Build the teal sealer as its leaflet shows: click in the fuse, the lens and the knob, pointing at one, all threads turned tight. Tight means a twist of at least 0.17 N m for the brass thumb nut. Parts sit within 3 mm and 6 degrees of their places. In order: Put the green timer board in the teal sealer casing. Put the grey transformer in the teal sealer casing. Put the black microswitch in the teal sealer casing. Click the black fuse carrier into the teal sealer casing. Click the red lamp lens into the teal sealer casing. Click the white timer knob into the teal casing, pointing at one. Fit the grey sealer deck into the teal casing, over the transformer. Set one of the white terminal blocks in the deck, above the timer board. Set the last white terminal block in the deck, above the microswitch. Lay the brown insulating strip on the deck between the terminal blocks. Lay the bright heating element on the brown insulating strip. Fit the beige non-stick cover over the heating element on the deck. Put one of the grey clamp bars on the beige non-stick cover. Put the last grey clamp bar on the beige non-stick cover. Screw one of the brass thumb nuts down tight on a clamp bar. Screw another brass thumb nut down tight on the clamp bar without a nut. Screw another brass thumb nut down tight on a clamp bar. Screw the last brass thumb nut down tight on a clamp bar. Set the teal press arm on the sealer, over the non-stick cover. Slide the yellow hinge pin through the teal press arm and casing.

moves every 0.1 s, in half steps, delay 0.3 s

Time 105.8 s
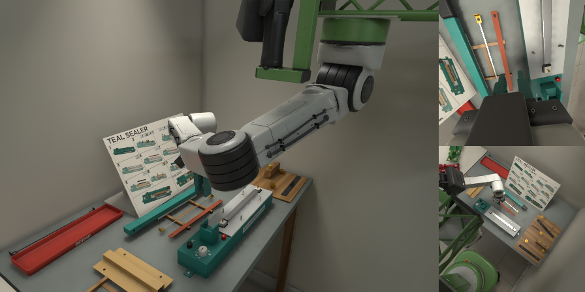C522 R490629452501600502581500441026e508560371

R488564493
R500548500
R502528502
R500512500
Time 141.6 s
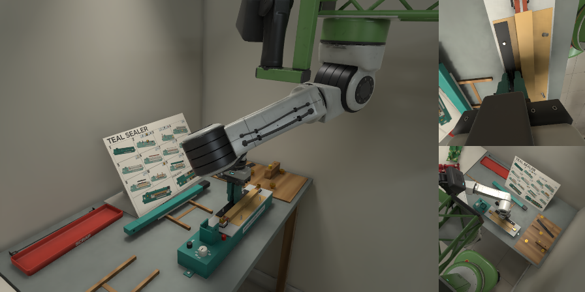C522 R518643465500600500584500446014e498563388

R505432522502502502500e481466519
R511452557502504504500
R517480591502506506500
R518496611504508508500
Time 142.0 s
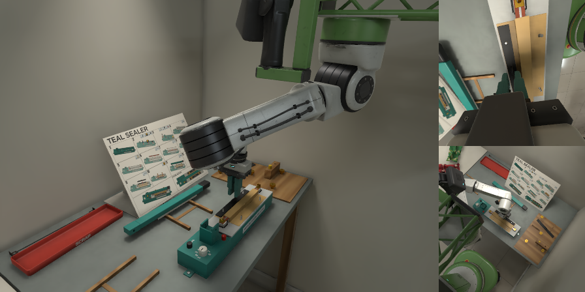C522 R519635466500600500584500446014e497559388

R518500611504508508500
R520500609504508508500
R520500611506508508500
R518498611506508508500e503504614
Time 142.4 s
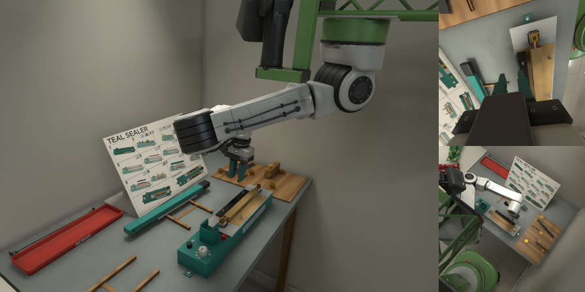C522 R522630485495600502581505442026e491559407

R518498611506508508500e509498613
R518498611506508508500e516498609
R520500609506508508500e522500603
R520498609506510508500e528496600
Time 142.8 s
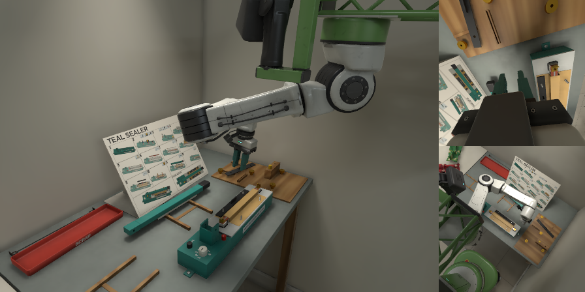C522 R525630509489599505577511437026e490562432

R518500609506510506500e533494594
R516512603506508506500
R513528589506506506500
R509546555504504504500
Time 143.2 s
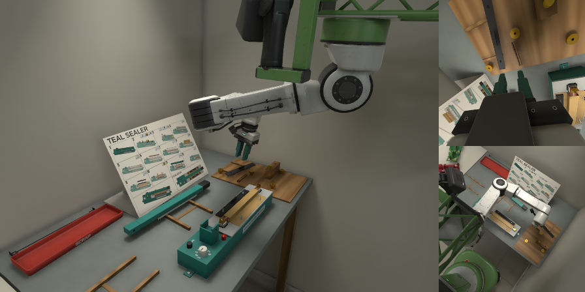C522 R529630533484598509572518433026e494561455

R503556520
R498546502
R498528498
R498514500
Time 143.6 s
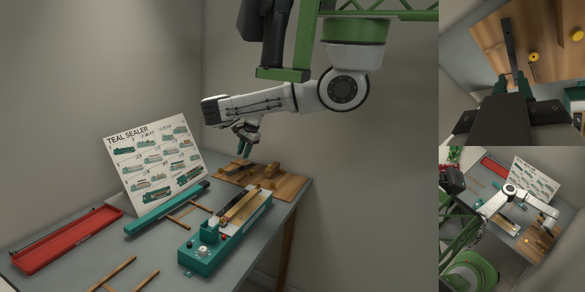C522 R532637548481598512569521431026e502564470

hold
hold
hold
hold
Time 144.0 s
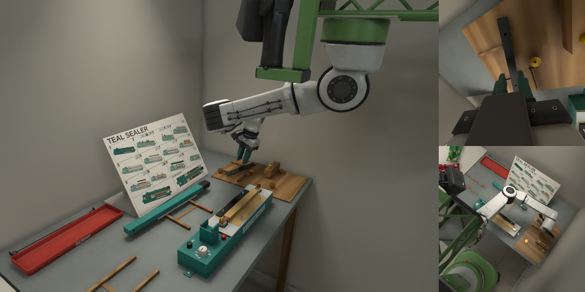C522 R531643548481597512569522431026e503567470

R504510504502500502490
R505522510
R505536512502500502500e515510517
R503540514502500504500e515512515
R499534510
R498524506500500500479
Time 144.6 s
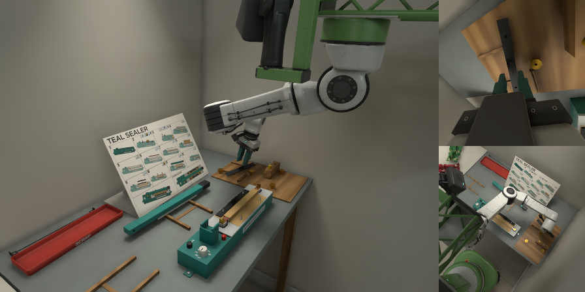C522 R532645549480597513569523431026e504569471

R496512502
hold
hold
R500488500
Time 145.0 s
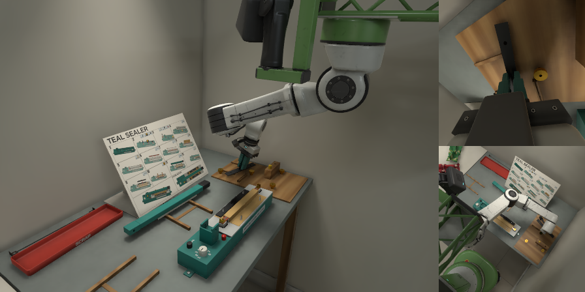C522 R532653551479597513568524431007e507571473

R500472500
R500444500
R500420498
R501404488e474448494
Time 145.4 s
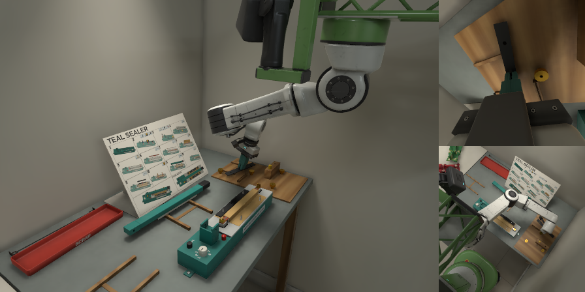C522 R532652551479597513568524431003e507571473

R502404474498498498500e471446486
R499426442496496496500
R499456412496494494500
R498482396496494494500
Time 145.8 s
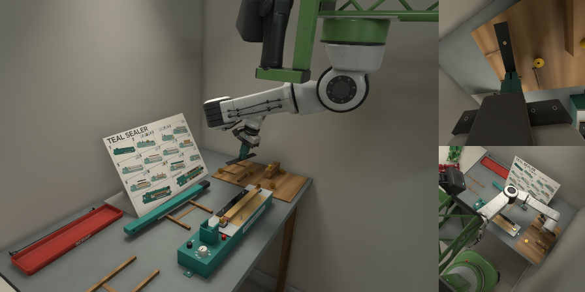C522 R532637550479597514568525431003e503564472

R498496390494492492500
R497502388492492492500e469504410
R495502387494492492500e473500406
R493500387494492492500
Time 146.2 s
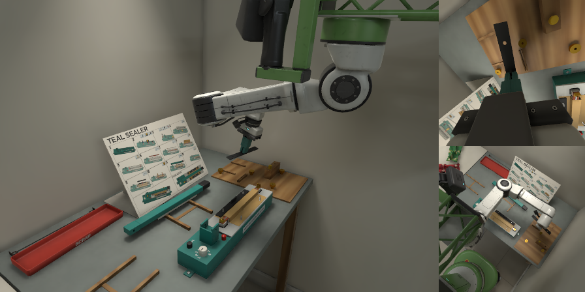C522 R532626534482598512571521433003e495560460

R493502387494492492500
R493502387494492492500
R492502389494492492500
R494502389494494492500
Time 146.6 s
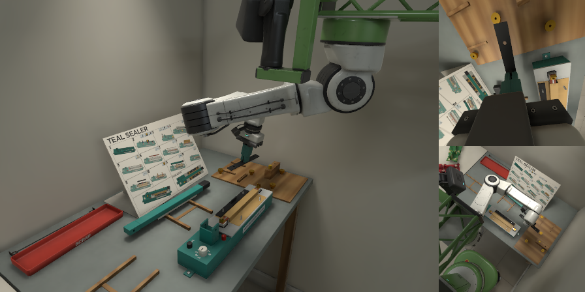C522 R531626511487599507576514437003e490561440

R499502388494494492500e511486382
R503500388496492492500e519480379
R508500390496492492500e527478381
R516506397496494492500
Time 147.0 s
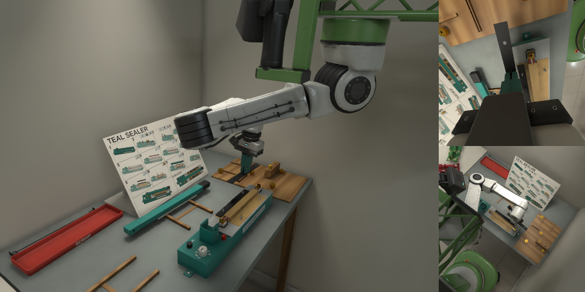C522 R529626487493600504580508441003e490561415

R517516407496494494500
R514536439
R506550472
R502544494
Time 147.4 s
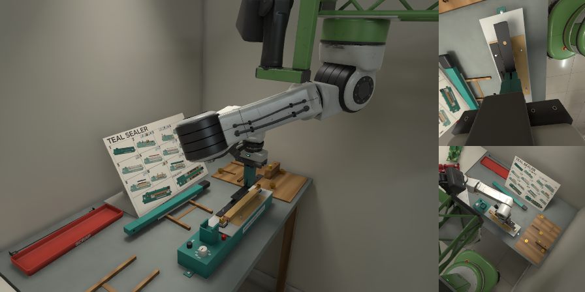C522 R531627464498600501583502445003e495557390

R500526498
R500512500
hold
hold
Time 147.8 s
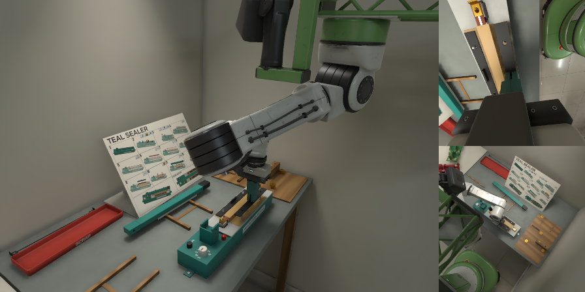C522 R533636456500600500584500446003e501559381

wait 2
R500502500
R500506500
R500510500
R500510500
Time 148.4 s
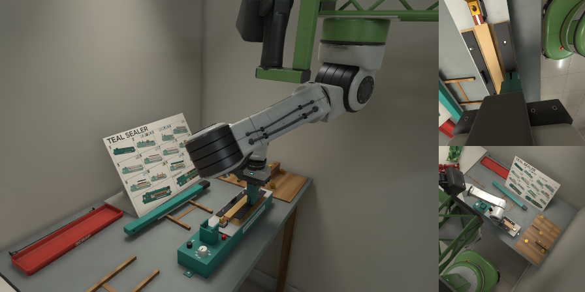C522 R533637456500600500584500446003e501560381

R502508500
R502506500
R500504500
hold
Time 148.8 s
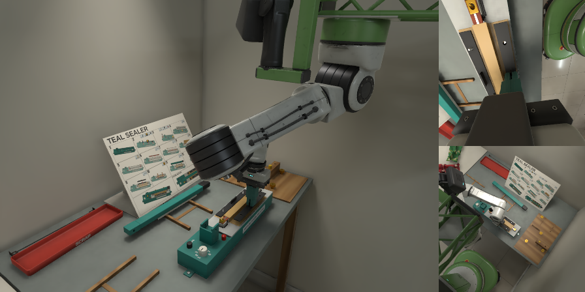C522 R533640456500600500584500446003e501561382

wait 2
R502504500
R502510500
R500512500
R500510500
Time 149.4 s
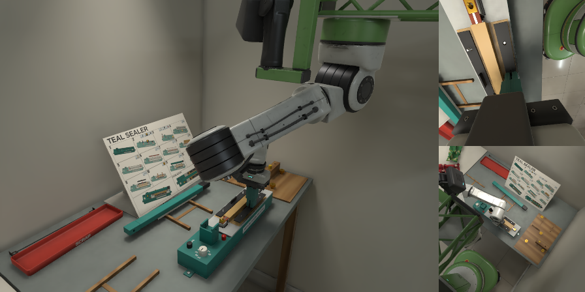C522 R533640456500600500584500446003e501562382

R500506500
hold
R500500500502500500500
hold
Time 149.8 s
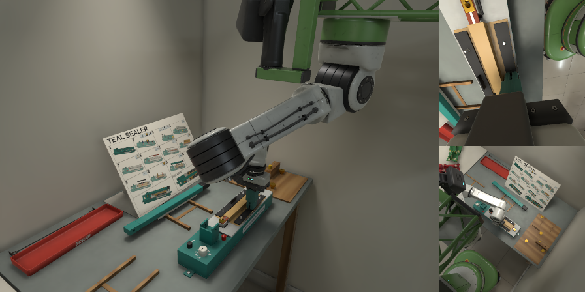C522 R533643456500600500584500446003e502563382

hold
R500500500500500500511
hold
hold
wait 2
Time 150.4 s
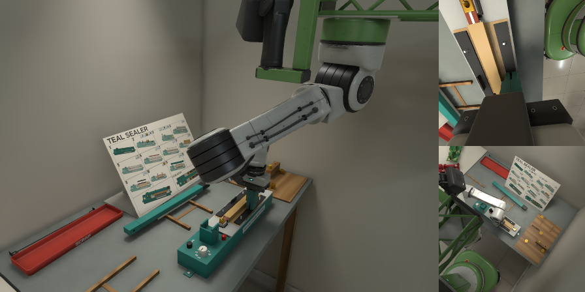C522 R533643456499600500584501446003e502563382

hold
hold
hold
R500488500
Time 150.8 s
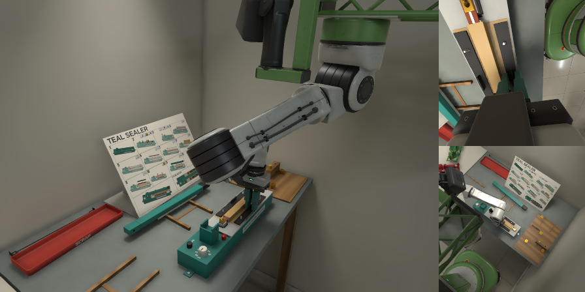C522 R533643456499600500584501446014e502563382

R500472502
R494448508
R489434519500498500522
R489446551500490500500
R497468584500484500500
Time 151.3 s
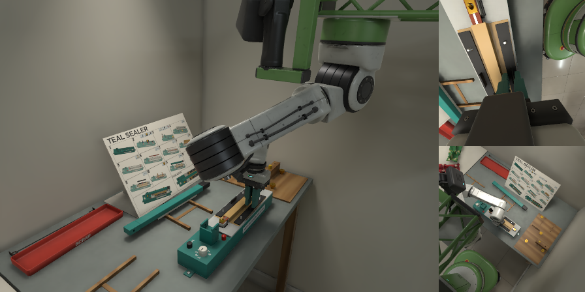C522 R533639456499600500584501446014e501562382

R518486601500478498500
R540496601500476498500
R555500595500474500500
R563500592500474502500
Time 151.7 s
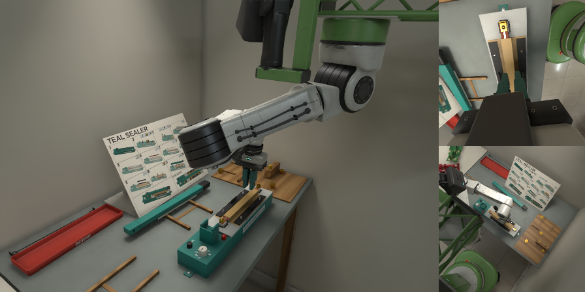C522 R531629469499600500588501453015e496560392

R567498588500474500500
R569500586502474500500e521538623
R569500586502474500500
R567504582500476500500e529512620
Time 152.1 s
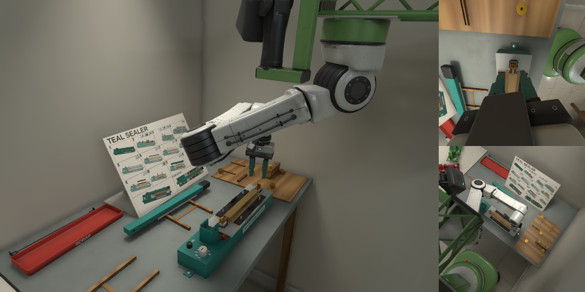C522 R543629489500600500596500471036e494572419

R560524572500478500500e526502600
R547546557502482500500e528512568
R526560532
R509560511
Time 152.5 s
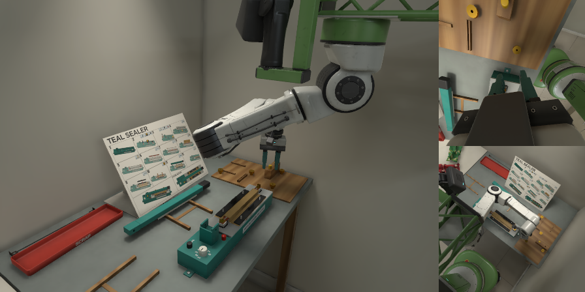C522 R557630507500600499599500489036e499579445

R500546502
R500528500
R498512500
hold
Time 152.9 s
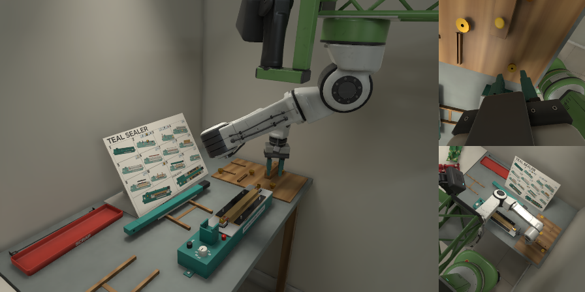C522 R562642513500600500600500495036e504582454

R500500498
hold
R500500500
hold
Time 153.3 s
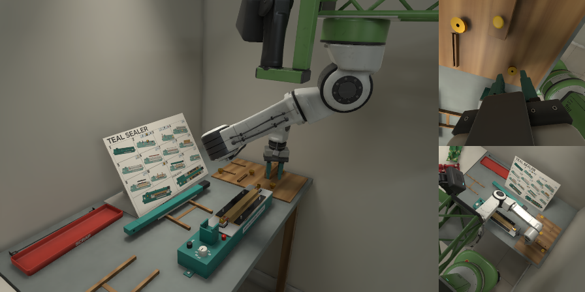C522 R562644513500600500600500495036e505584453

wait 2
R500510500
R500520500
R500530500
R502534500
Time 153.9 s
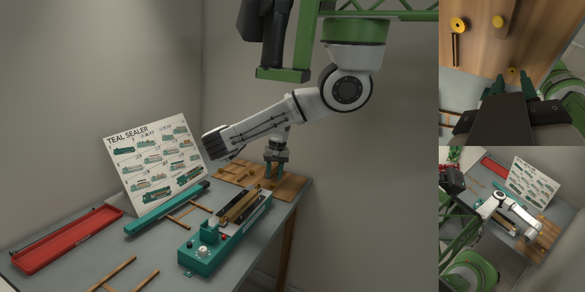C522 R562645513500600500600500495036e505584453

R500530500500498500500
R500520500500498500464
R500510500
hold
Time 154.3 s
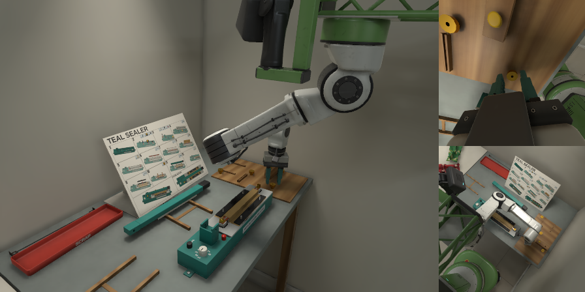C522 R562651513500600500600500495036e506587452

hold
hold
hold
hold
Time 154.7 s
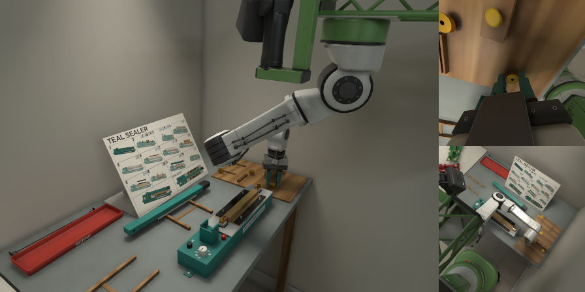C522 R562653513500600500600500496025e507588451

hold
R500486500
R500470500
R500444500e485474511
R500422498e481466515
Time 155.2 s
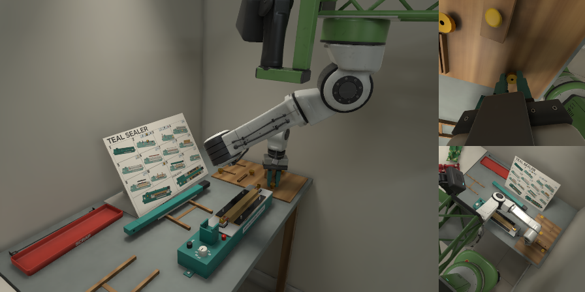C522 R562653513500600500600500496022e507588451

R496404494500498500500e479462513
R489402485498490500500e478466501
R468424462498472500500e472472466
R447452439500456500500e460464430
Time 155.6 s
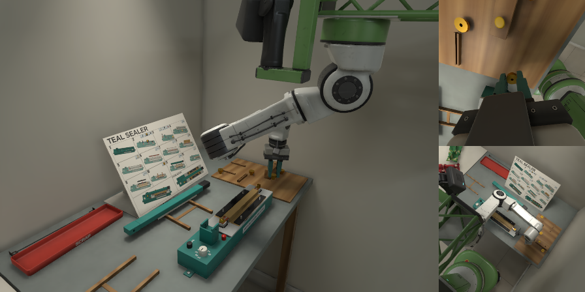C522 R562640513500600500600500496022e504583453

R434478424500446500500e462474398
R431494418498440500500e475494376
R429500416498438500500e490506365
R429500416500440500500e502504362
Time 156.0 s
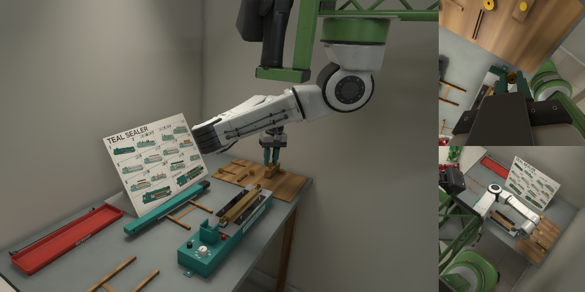C522 R554625503500600501598500520022e498576446

R429500416500440500500e516502363
R429500416498440500500e526500365
R429498418498440500500e533494372
R429500418498440500500e541492376
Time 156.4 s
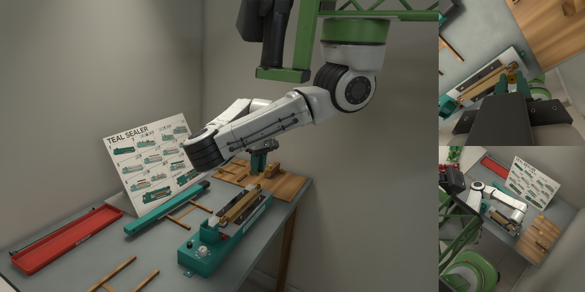C522 R539625485500600501580499560022e495576418

R431500416500440500500e553492383
R431500416500440500500e558492393
R433504420500442500500e561494407
R438512428498448500500e556498427
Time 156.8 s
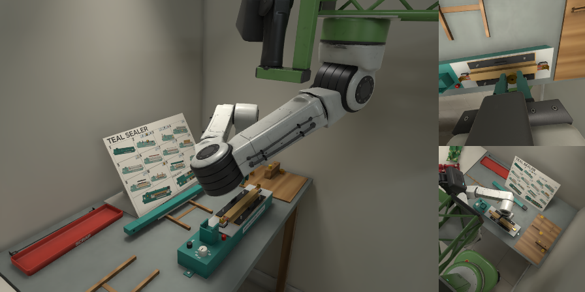C522 R524625467500600500546500589022e503575390

R461532454498466502500e543508456
R483550481500484502500e527518484
R496544498
R500526500500500500500
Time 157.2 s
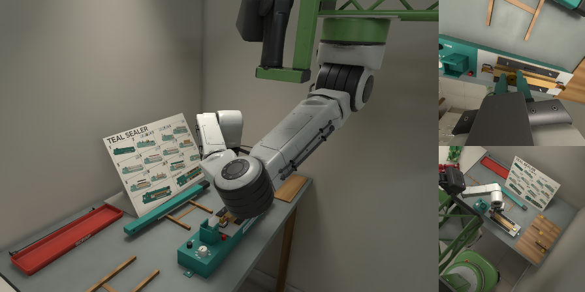C522 R510627451500600500507500600022e516574370

R502510500
R500504500
hold
hold
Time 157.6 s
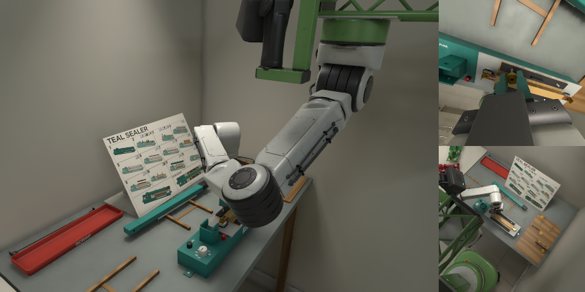C522 R509635450500600500504500600022e520577368

hold
R500504500
R500508500
R500510500500500502500
R500512500
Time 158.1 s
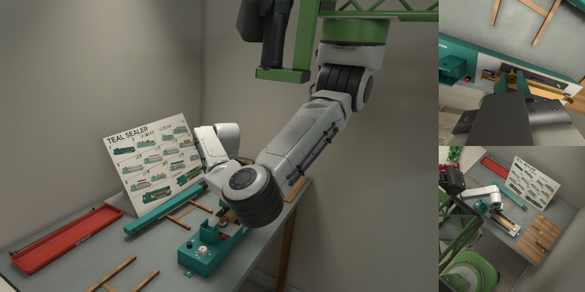C522 R509636450500600500504500600022e520577368

R500512500
R500510500
R500506500
R502502500
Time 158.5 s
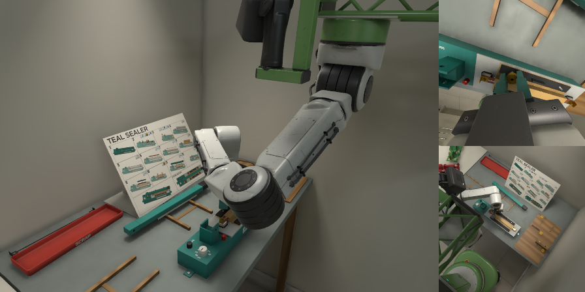C522 R509638450499600500504500600022e520578368

hold
hold
R502502500500544500500
R502502500500588500500
R502502500498606500500
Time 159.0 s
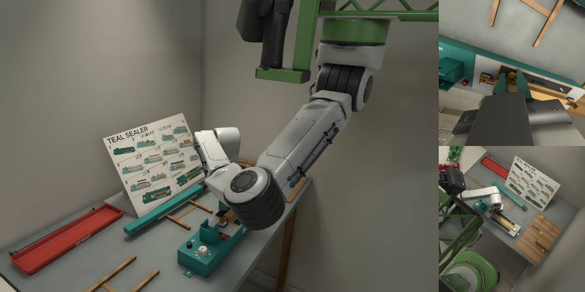C522 R509639450499600500504500600022e521578368

R502502500498606500500
R502502498498608500500e459436510
R502502498498608500500
R502502498498608500500
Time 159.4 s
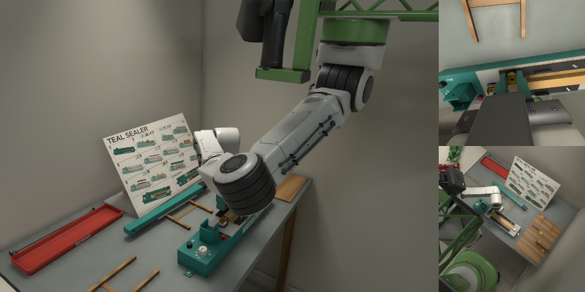C522 R509639450499600500559500581022e515571368

R500502498498608502500
R500502498498608502500
R500502498498608502500
R500502498498608502500e481468517
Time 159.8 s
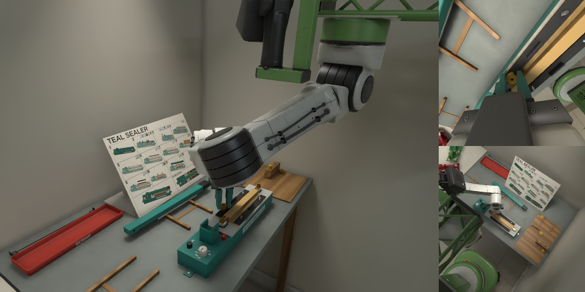C522 R509639450500600501599500515022e508558370

R500502498498608502500e489484513
R500502498498608502500e496496506
R500502498498608502500e498498502
R498502500498608500500e496496504
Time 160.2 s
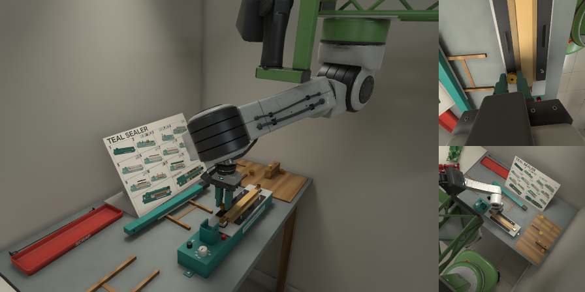C522 R509639450500600501581501441022e502549374

R498502500498600500500e500504500
R498502500500564502500e504510498
hold
R498502500500506500500
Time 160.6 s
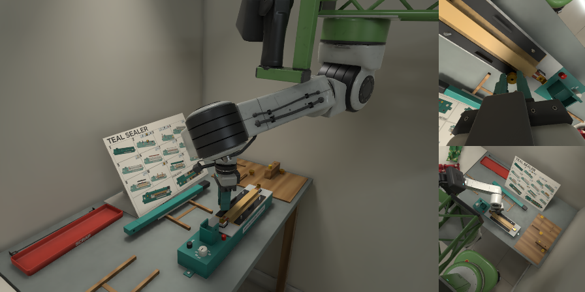C522 R509639450500600500516500401022e502547375

hold
hold
R498502500500542502500e500500500
R498502500500586502500e498496504
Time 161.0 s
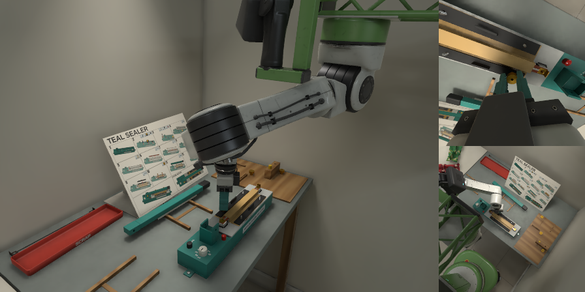C522 R509639450500600500497500400022e502548374

R498502500500606500500e500500502
R498502500500608500500e500500500
R498502500500606502500e500500500
R500502502500600502510e498500504
